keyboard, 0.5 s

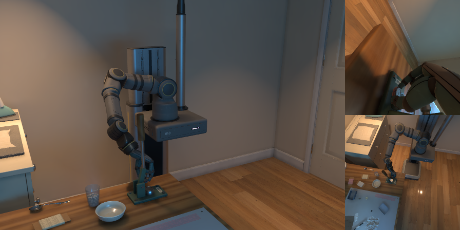R -106 589 1126, 2 90 -44, 100 0 5, 8, tips 13 25 104, 14 55 105, 6 37 53. Camera 636, 0 28 96, 100 0 0

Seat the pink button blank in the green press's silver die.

> d18 r4 s6 e20 x8
